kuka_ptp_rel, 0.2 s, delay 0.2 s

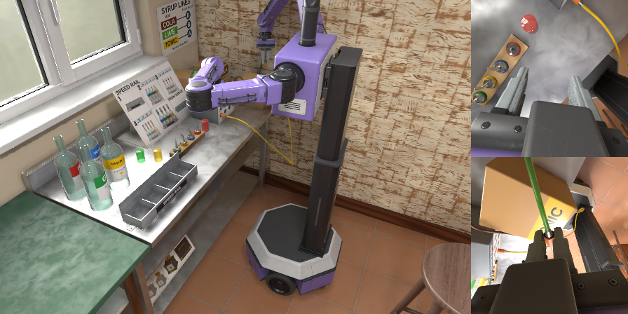R joints 163 14 -32 118 21 -60 42, 356 -414 1020, -10 21 -97, -90 -44 0, 14. L joints 90 43 85 119 -71 -84 35, 435 59 973, 11 -24 -97, -91 -42 0, 59. Torso joints 789. Base. Camera -244 1373 1737, 33 -74 -59, -92 -40 -1

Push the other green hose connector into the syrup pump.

R: PTP_REL {A1 0.56, A2 -4.75, A3 2.99, A4 3.70, A5 6.16, A6 4.20, A7 10.09}
R: GRIP(0.2)
L: PTP_REL {A1 0.02, A2 0.02, A3 0.00, A4 0.07, A5 -0.02, A6 -0.01, A7 0.06}
